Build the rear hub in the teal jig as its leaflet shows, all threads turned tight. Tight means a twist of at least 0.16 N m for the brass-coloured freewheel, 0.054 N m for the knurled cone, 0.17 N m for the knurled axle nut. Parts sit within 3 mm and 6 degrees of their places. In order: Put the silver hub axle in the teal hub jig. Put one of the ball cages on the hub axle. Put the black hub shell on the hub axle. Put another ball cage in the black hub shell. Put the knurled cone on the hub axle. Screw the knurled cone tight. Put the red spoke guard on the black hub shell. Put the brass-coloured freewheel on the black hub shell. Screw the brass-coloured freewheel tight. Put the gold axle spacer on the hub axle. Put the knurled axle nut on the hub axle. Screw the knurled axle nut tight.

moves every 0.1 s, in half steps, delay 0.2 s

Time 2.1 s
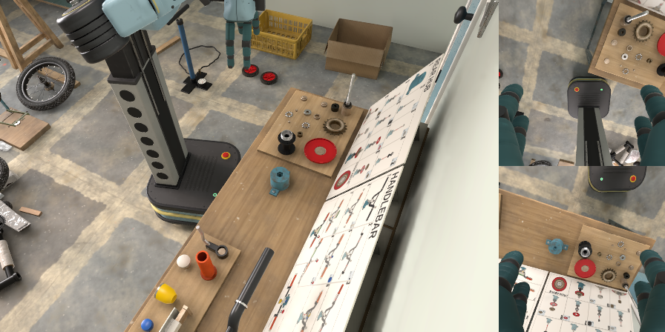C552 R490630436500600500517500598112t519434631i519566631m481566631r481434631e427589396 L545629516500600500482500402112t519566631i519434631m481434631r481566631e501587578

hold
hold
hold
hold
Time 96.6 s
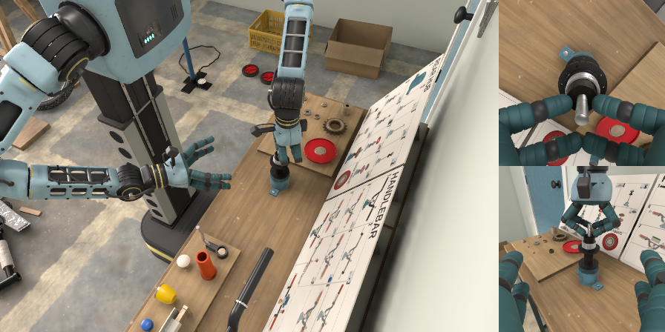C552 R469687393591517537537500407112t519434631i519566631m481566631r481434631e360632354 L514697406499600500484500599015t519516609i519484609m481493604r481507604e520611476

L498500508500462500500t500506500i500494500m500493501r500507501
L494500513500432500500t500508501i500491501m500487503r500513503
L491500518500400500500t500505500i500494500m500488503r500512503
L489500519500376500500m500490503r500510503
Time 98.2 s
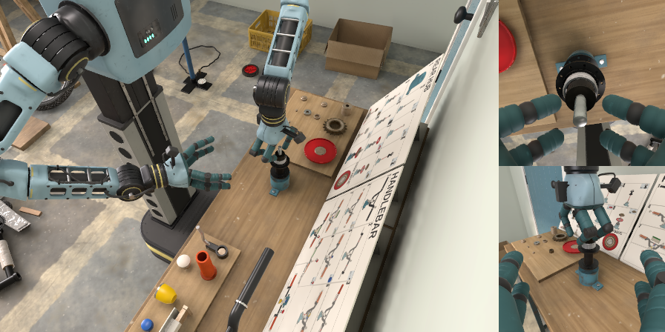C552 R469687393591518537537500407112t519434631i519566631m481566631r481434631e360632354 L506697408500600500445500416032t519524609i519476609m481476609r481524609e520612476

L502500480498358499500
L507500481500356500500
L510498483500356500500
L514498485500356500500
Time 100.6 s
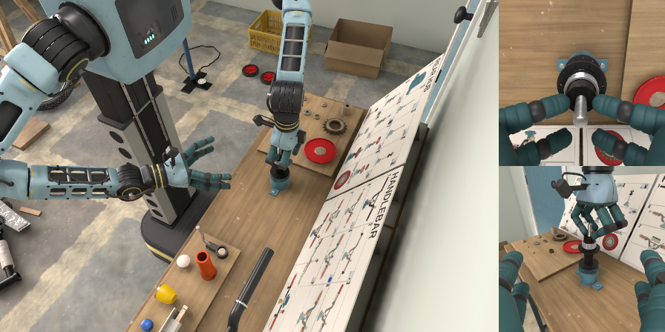C552 R469687393591517537537500407112t519434631i519566631m481566631r481434631e360632354 L514697403500600500549500587017t519516610i519483610m481485610r481516609e519616475

L499500502500508500500t500497499i500505498m500505498r500495498
L497500501498506499500t500497499i500505499m500505499r500496499
L497498501498506499500t500497499i500504499m500504499r500496499
L499500502t500496499i500505498m500503499r500497499
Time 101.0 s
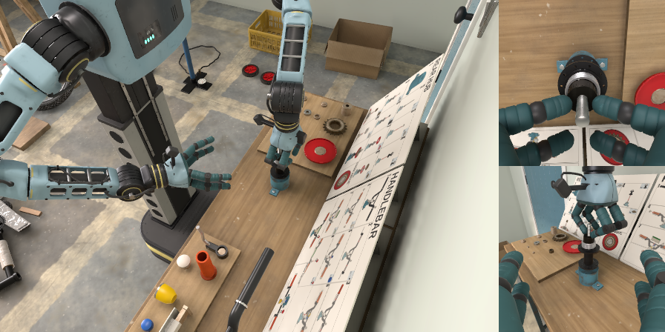C552 R469687393591517537537500407112t519434631i519566631m481566631r481434631e360632354 L514697403500600500553500585015t519516608i519484607m481486607r481514607e519616475

L501500503500502500500t500495498i500506497m500503499r500497499
Li500507496m500503498r500497498
Lt500494497i500509495m500503498r500497498
L499498502t500496498i500506497m500502499r500498499
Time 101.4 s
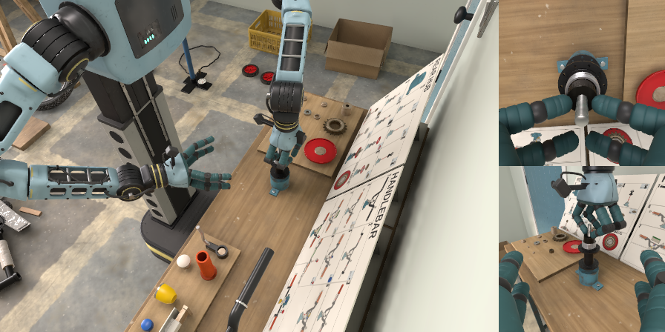C552 R469687393591517537537500407112t519434631i519566631m481566631r481434631e360632354 L514697403500600500555500584015t519515608i519484608m481490606r481511606e519616475

L499498502500498500500t500499500i500501500m500499501r500501501
L501498503500496500500t500502500i500498500m500496501r500504501
L500498504500494500500t500504500i500496500m500494502r500506502
L500498504498490499500t500507500i500493500m500489502r500510502
L501500505498482499500t500507500i500493500m500488502r500511502
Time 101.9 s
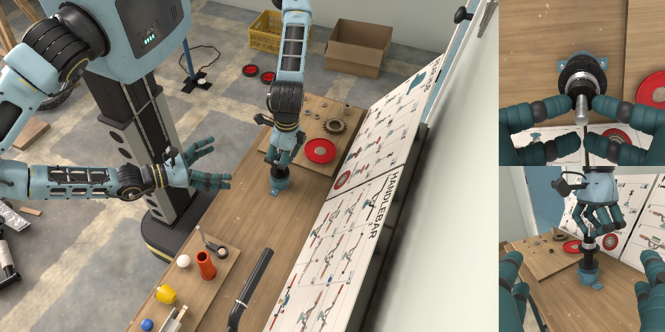C552 R469687393591517537537500407112t519434631i519566631m481566631r481434631e360632354 L514697403500600500554500584015t519516609i519484608m481491605r481510605e519616475

L503502507500476500500m500490502r500509502
Li500497501m500494502r500506502
L500500504500490500500
Lm500498501r500502501
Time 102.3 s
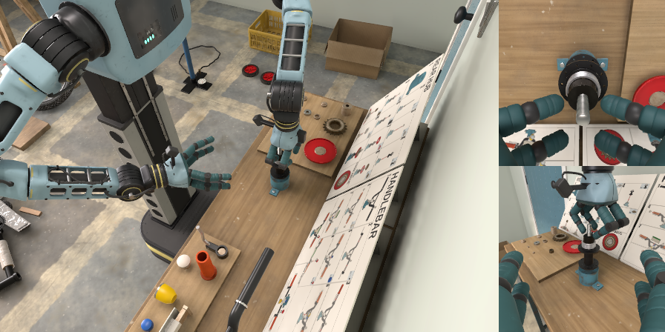C552 R469687393591517537537500407112t519434631i519566631m481566631r481434631e360632354 L514697403500600500547500588030t519523609i519477609m481479608r481521607e519616475

hold
hold
L499498502500502500500t500498500i500502499m500502500r500498500
L499498502500504500500t500488500i500512499m500512500r500488500
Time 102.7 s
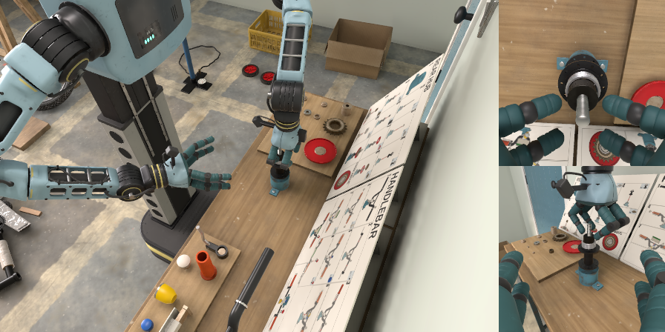C552 R469687393591517537537500407112t519434631i519566631m481566631r481434631e360632354 L514697403500600500543500590032t519524609i519476609m481476609r481524609e519616475

L499500502500506500500t500490500i500510500m500510500r500491500
L499500502500508500500t500498499i500504498m500503498r500497498
Lt500498498i500505497m500505497r500495497
L499500502500506500500t500497498i500506497m500505497r500495497
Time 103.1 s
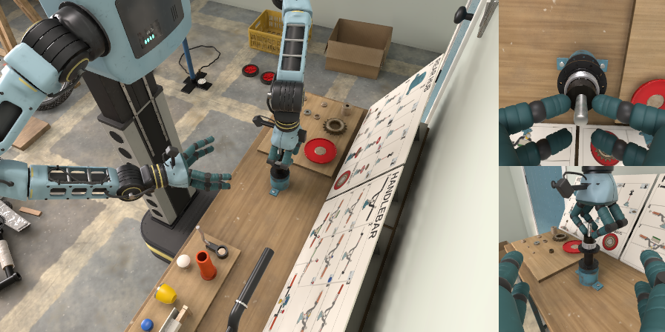C552 R469687393591517537537500407112t519434631i519566631m481566631r481434631e360632354 L514697403500600500545500589016t519516609i519484609m481484609r481516609e519616475

L499498502500506500500t500496499i500506498m500506498r500494498
L497498501500512500500t500496499i500506498
L495500497498538499500t500495498i500507497m500503499r500497499
L491500495498570499500t500494497i500508496m500503499r500497499
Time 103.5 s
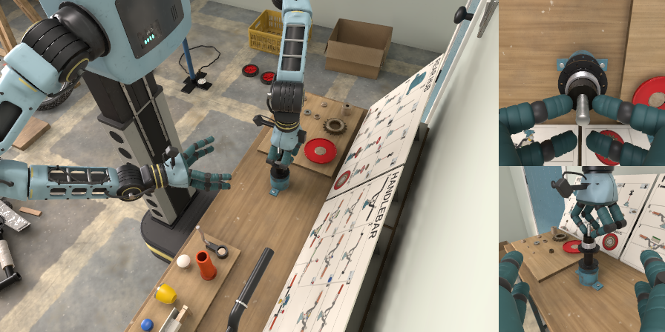C552 R469687393591517537537500407112t519434631i519566631m481566631r481434631e360632354 L514697403500600500548500588015t519516608i519485608m481489606r481511606e519616475

L486500492500602500500i500509495r500497499
L482500491500624500500t500493496i500510494m500503498
L479502492500636500500
L479502497500642500500
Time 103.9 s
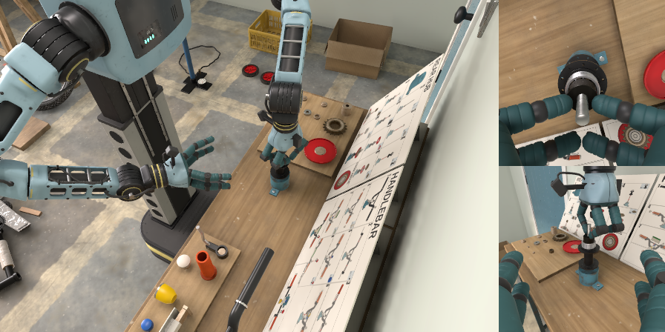C552 R469687393591517537537500407112t519434631i519566631m481566631r481434631e360632354 L513697402500600500579500561015t519516609i519485609m481492605r481508605e518616474

L477502503500644500500
L477500507498646499500
L478500510498646499500
L479502515498644499500
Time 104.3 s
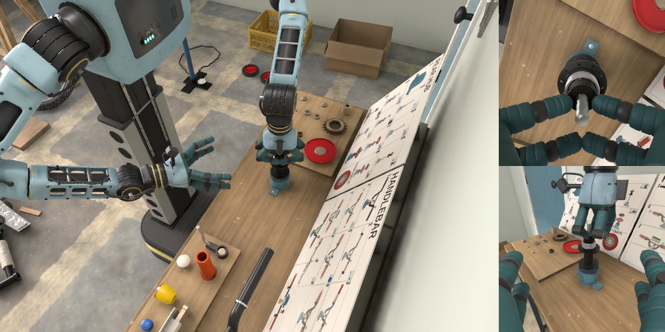C552 R469687393591517537537500407112t519434631i519566631m481566631r481434631e360632354 L509697401500600500599500484015t519516609i519485609m481493604r481507605e517616472

L484502519500644500500
L487502522500644500500
L493502524500644500500
L496502526500644500500
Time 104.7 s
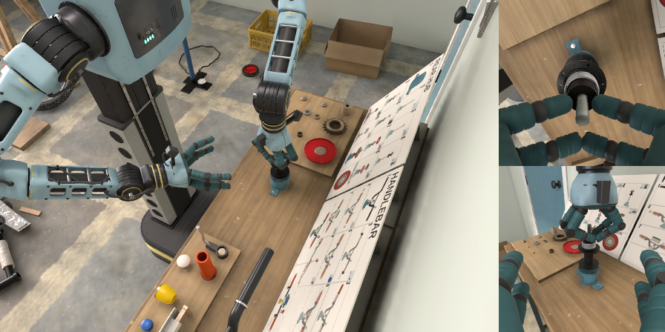C552 R469687393591517537537500407112t519434631i519566631m481566631r481434631e360632354 L506697403500600500554500416015t519516609i519485609m481493604r481507605e518615473

L502502524500644500500e509484512
L506502525500644500500e510484515
L510502522500644500500
L514502520502644501500
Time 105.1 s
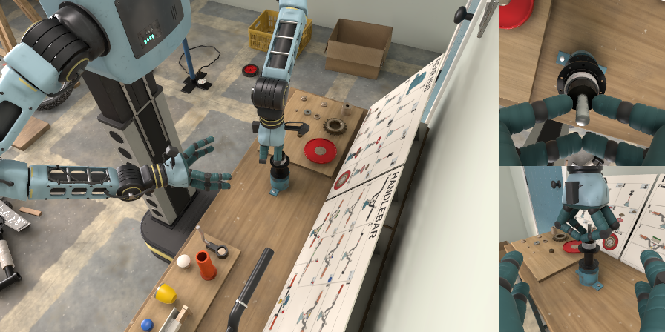C552 R469687393591517537537500407112t519434631i519566631m481566631r481434631e360632354 L505697407501600500474500403015t519516609i519485609m481493604r481507605e520613476

L517502518502644501500
L520502514502644501500
L521502508500646500500
L523502504500646500500
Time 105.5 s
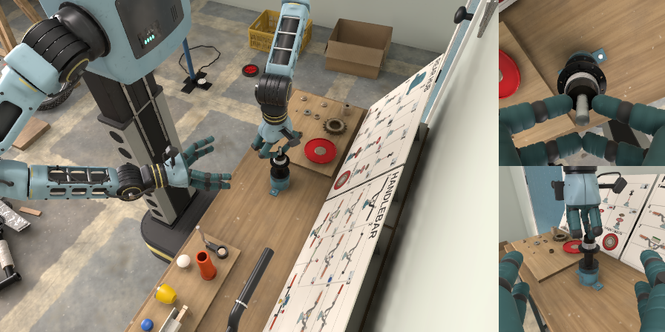C552 R469687393591517537537500407112t519434631i519566631m481566631r481434631e360632354 L508697409500600500411500454015t519516609i519485609m481493604r481507605e521611478

L522502499500644500500
L522502495500644500500
L518502490500644500500
L515502486500642500500
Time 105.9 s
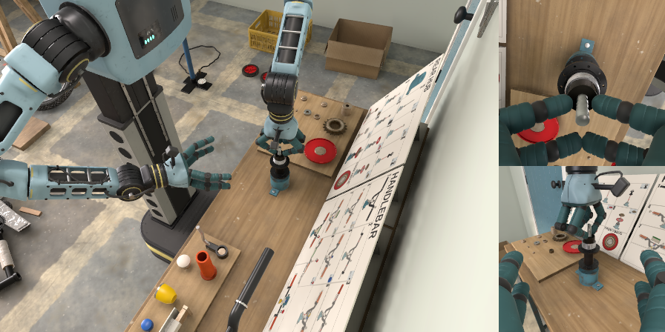C552 R469687393591517537537500407112t519434631i519566631m481566631r481434631e360632354 L511697410500600500407500536015t519516609i519485609m481493604r481507605e522611479

L511502486500630500500
L508502486500612500500
L505502491500574500500
L502502497501538498500
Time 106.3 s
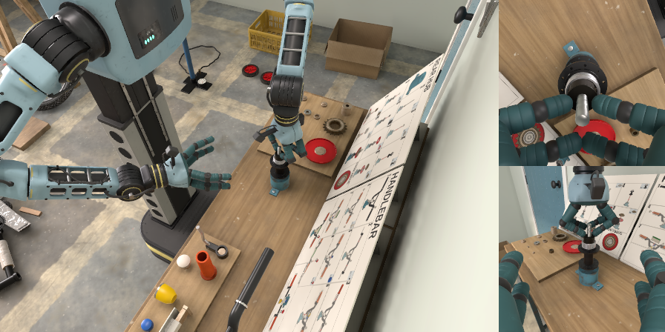C552 R469687393591518537537500407112t519434631i519566631m481566631r481434631e360632354 L514697407500600500460500592015t519516609i519485609m481493604r481507605e521612478

hold
hold
hold
L501502503500500500500
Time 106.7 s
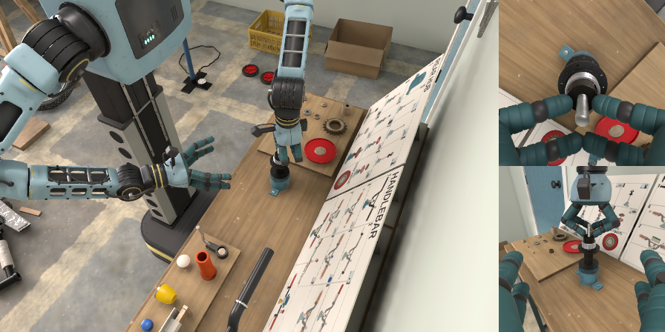C552 R469687393591517537537500407112t519434631i519566631m481566631r481434631e360632354 L514697406500600500483500599015t519516609i519485609m481493604r481507605e520612476

hold
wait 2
L498500503500496500500t500497498i500505497
L498500503500494500500t500500499i500499500m500499500
L500500504498492499500t500502500i500498500m500498500r500502500
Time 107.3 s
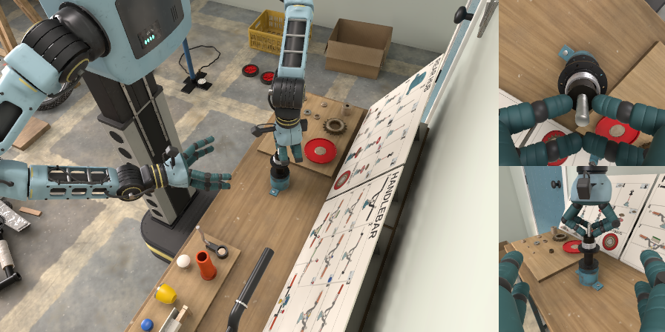C552 R469687393591517537537500407112t519434631i519566631m481566631r481434631e360632354 L514697406500600500484500599015t519516609i519485609m481493604r481507605e520612476

L500500504498486499500t500505500i500495500m500496500r500505500
L497500510500462500500t500510501i500490501m500487502r500513502
L494500513500430500500t500508501i500493500m500486503r500513503e502492504
L491500518500396500500t500504500m500488503r500511503
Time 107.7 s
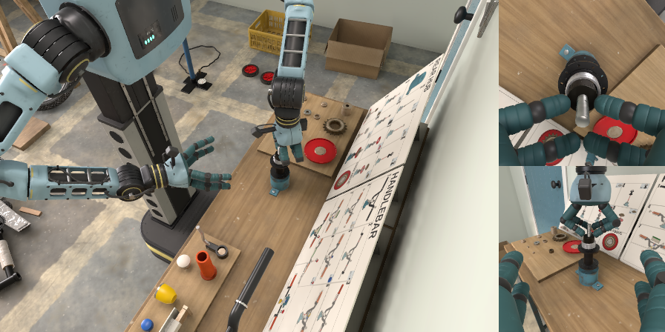C552 R469687393591517537537500407112t519434631i519566631m481566631r481434631e360632354 L514698406500600500478500598021t519519609i519482609m481490605r481510605e520612477

L489498519500372500500m500493503
L482498517500358500500i500499500r500504501
L479498515500354500500r500502501
L478500510500352500500
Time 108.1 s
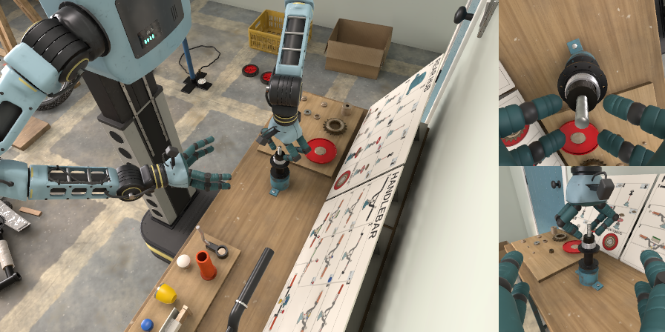C552 R469687393591517537537500407112t519434631i519566631m481566631r481434631e360632354 L513698409500600500427500569032t519525609i519476609m481477608r481522608e521611478

L477500507500352500500
L476500502500352500500
L477498496500352500500
L477498491500352500500e494502487
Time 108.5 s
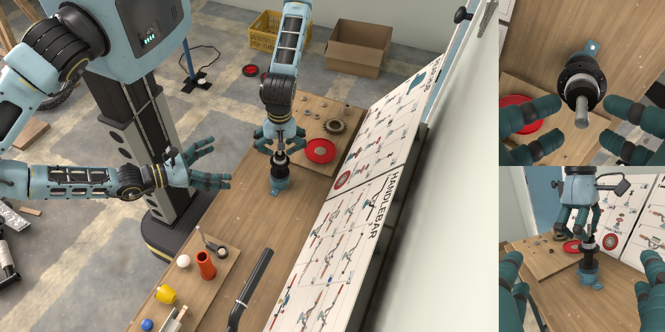C552 R469687393591517537537500407112t519434631i519566631m481566631r481434631e360632354 L509698410500600500400500491033t519525609i519476609m481476609r481524609e521611479

L480500486500352500500e491502483
L484500484500352500500
L490500482500352500500
L495498481498352499500
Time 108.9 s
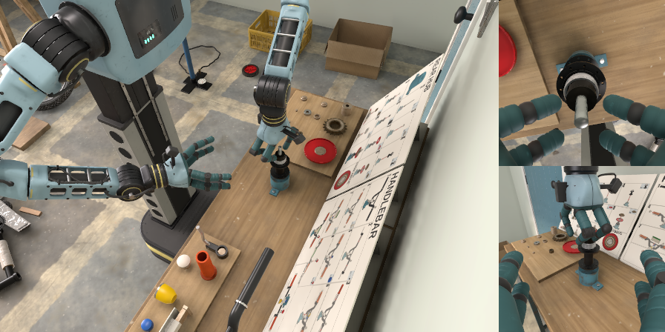C552 R469687393591518537537500407112t519434631i519566631m481566631r481434631e360632354 L506698408500600500442500419033t519525609i519476609m481476609r481524609e521612477

L499498478498352499500
L505498480498352499500
L509500482500352500500
L511500486500352500500
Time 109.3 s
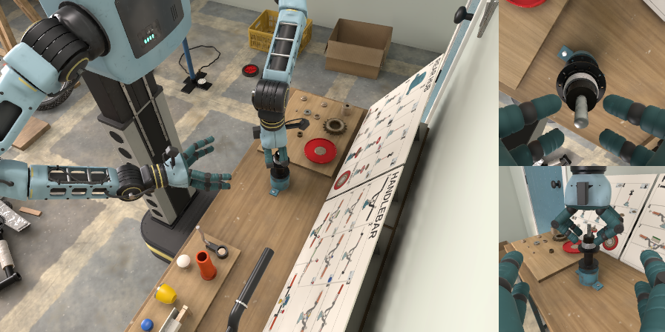C552 R469687393591518537537500407112t519434631i519566631m481566631r481434631e360632354 L505698404500600500523500403033t519525609i519476609m481476609r481524609e519614474

L516498489500354500500
L517498491498366499500
L516500496500386500500e498500496
L510500499500424500500
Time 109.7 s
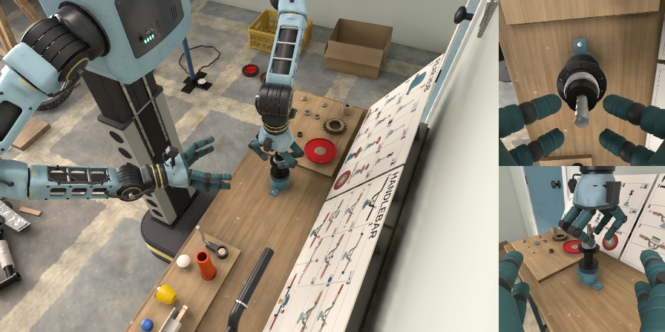C552 R469687393591518537537500407112t519434631i519566631m481566631r481434631e360632354 L508698401500600500589500454033t519525609i519476609m481476609r481524609e518616472

L504498500500460500500
hold
L501498503
hold
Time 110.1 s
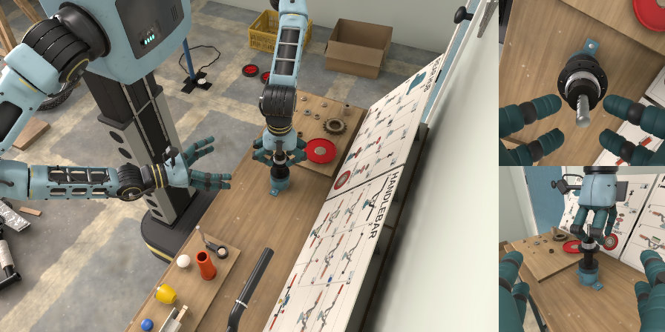C552 R469687393591518537537500407112t519434631i519566631m481566631r481434631e360632354 L509698401500600500600500494033t519525609i519476609m481476609r481524609e517616472

hold
L498500503498502499500t500488500i500512500m500512500r500488500
L498500503498504499500
L498500503500506500500t500497500i500502500m500502500r500498500
L498498503500508500500t500500498i500502497m500502497r500498497
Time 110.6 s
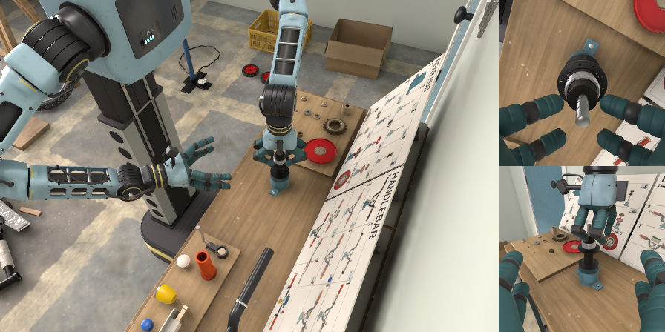C552 R469687393591517537537500407112t519434631i519566631m481566631r481434631e360632354 L509698401500600500600500495022t519519609i519480609m481481609r481519609e517615472

L498500503500508500500t500496498i500506497m500505497r500495497
L499500502500508500500t500495498
L499500502500508500500i500506498m500505498
L496500502500512500500t500496498i500507497m500503499r500497499
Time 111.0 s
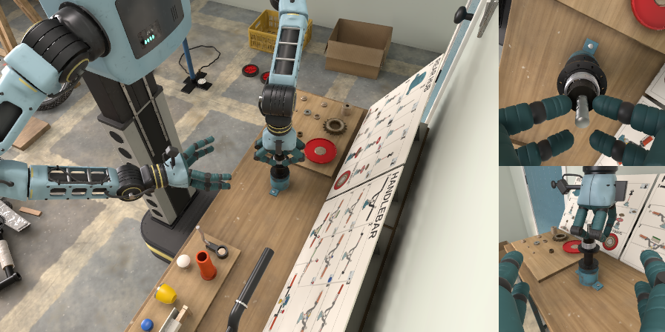C552 R469687393591517537537500407112t519434631i519566631m481566631r481434631e360632354 L509698401500600500600500491016t519516608i519484608m481487607r481513607e518615472

L492500505500538500500t500495498m500503499r500497499
L487500506499570502500t500495497i500508496
L485500510499604502500t500494497i500509496m500503499r500497499
L482502515500628500500t500493496i500510494r500497498
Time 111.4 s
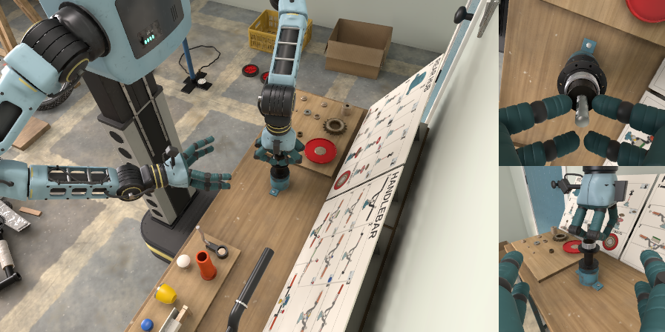C552 R469687393591517537537500407112t519434631i519566631m481566631r481434631e360632354 L509697401500600500597500477015t519516609i519484608m481491606r481509606e517615472

L482502517498642499500i500511494m500503498
L485502521498648499500
L490502524500650500500t500492495i500512492m500503498r500497498
L496502526500650500500
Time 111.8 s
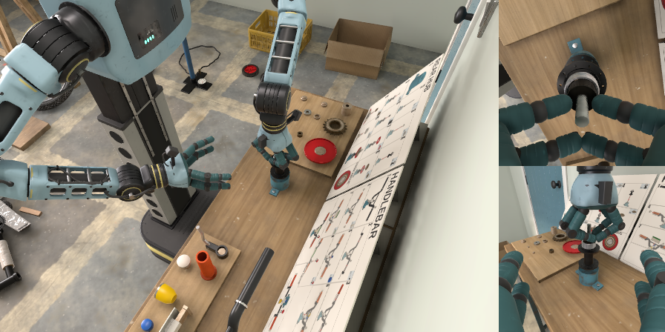C552 R469687393591517537537500407112t519434631i519566631m481566631r481434631e360632354 L506697403500600500559500419015t519516609i519484609m481493605r481507605e518615473

L501502526500650500500
L503502525500650500500
L509502524500650500500
L513502522502646501500
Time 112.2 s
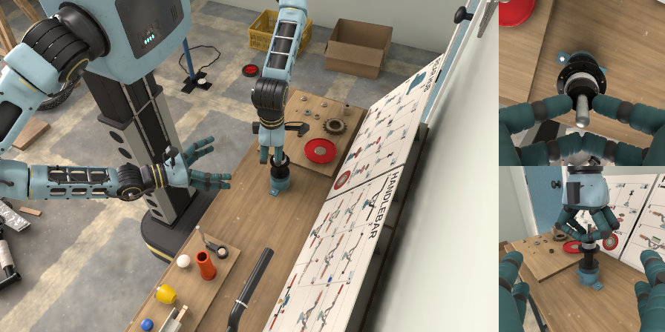C552 R469687393591517537537500407112t519434631i519566631m481566631r481434631e360632354 L505697406501600500477500403015t519516609i519484609m481494604r481506604e520613475

L515502518502634501500
L515502514502620501500e503492507
L513502510500602500500e502492504
L513502506500588500500
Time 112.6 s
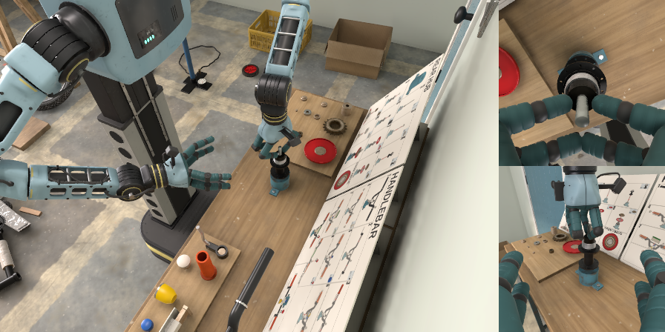C552 R469687393591517537537500407112t519434631i519566631m481566631r481434631e360632354 L508698409501600500413500450015t519516609i519484609m481494604r481506604e521612478

L511502504500580500500
L512502503500578500500
L512502503500578500500
L512500500500572500500
